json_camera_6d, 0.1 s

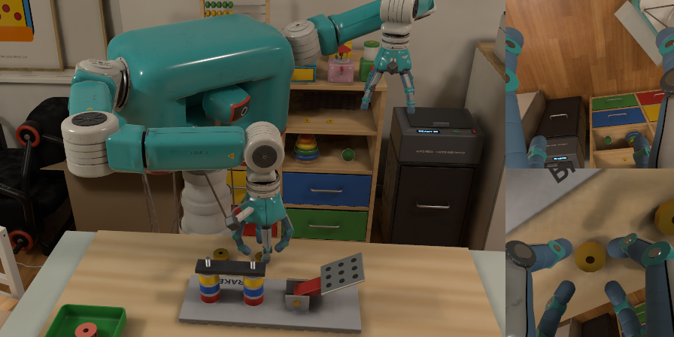R 19 148 1027, 1 87 50, -14 -49 86, 44, tips 0 -29 124, 29 0 123, 0 29 123, -29 0 123. L 319 -164 1284, 1 87 50, -86 27 -44, 126, tips 0 73 123, 73 0 123, 0 -73 123, -73 0 123. Camera 684, -2 -87 -50
{"right": {"position": [0.019, 0.148, 1.027], "rotation": [-0.990, 0.078, -0.118, -0.141, -0.493, 0.859], "gripper": 0.044, "thumb": [0.000, -0.029, 0.124], "index": [0.029, 0.000, 0.123], "middle": [0.000, 0.029, 0.123], "ring": [-0.029, 0.000, 0.123]}, "left": {"position": [0.319, -0.164, 1.284], "rotation": [0.517, 0.421, -0.745, -0.856, 0.269, -0.442], "gripper": 0.126, "thumb": [0.000, 0.073, 0.123], "index": [0.073, 0.000, 0.123], "middle": [0.000, -0.073, 0.123], "ring": [-0.073, 0.000, 0.123]}}

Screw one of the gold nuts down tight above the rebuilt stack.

{"right": {"position": [0.019, 0.153, 1.030], "rotation": [-0.983, 0.099, -0.156, -0.184, -0.489, 0.852], "gripper": 0.040, "thumb": [0.000, -0.026, 0.123], "index": [0.026, 0.000, 0.122], "middle": [0.000, 0.026, 0.122], "ring": [-0.026, 0.000, 0.122]}, "left": {"position": [0.319, -0.164, 1.284], "rotation": [0.517, 0.421, -0.745, -0.856, 0.268, -0.442], "gripper": 0.126, "thumb": [0.000, 0.073, 0.123], "index": [0.073, 0.000, 0.123], "middle": [0.000, -0.073, 0.123], "ring": [-0.073, 0.000, 0.123]}}
